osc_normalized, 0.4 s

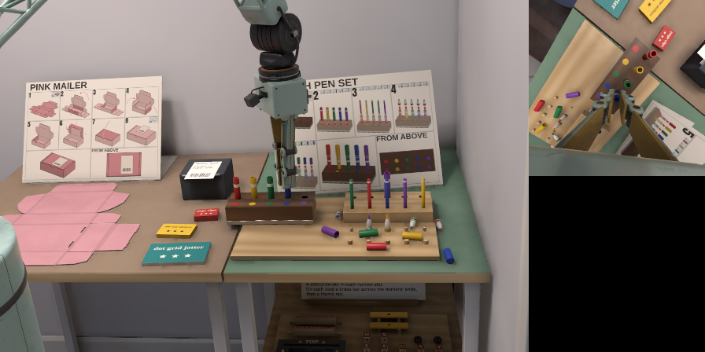R 747 -421 891, 0 1 -100, 87 49 0, 13. Base. Camera -761 -641 1519, 91 16 -38, 14 -99 -9

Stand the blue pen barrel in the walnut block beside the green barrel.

[0.001, -0.001, 0.002, 0.002, 0.002, 0.000, 0.68, 0.000, 0.000, 0.000]
